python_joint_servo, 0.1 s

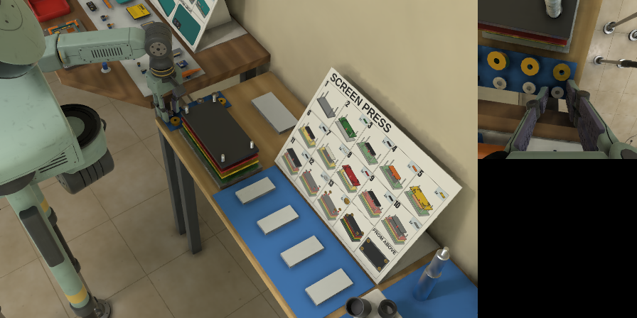R joints -101 93 84 127 84 93 54, 527 232 24, 0 0 -100, -99 -17 0, 31. Torso joints 530. Camera 154 -799 1099, 32 55 -77, 86 -51 -1
arm.servo_j([-1.770, 1.615, 1.462, 2.224, 1.471, 1.629, 0.939])
arm.gripper.move(0.031)
torso.move(0.530)

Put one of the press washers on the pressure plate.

arm.servo_j([-1.770, 1.615, 1.462, 2.221, 1.472, 1.629, 0.941])
arm.gripper.move(0.016)
